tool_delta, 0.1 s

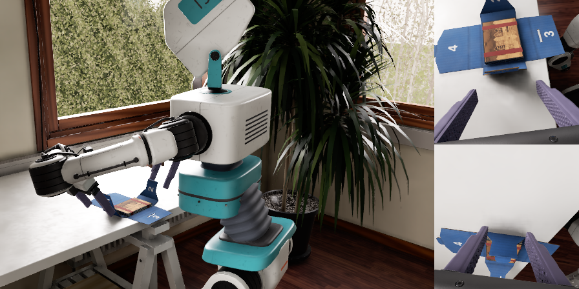R -207 640 1679, -33 83 -46, 81 0 -59, 66. L -376 641 1445, 33 83 46, 81 0 -58, 104. Base. Camera 695, 1 28 96, 100 -2 0

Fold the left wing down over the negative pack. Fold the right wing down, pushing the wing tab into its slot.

R499500502499500499460 L502500503500500500460 B500500500
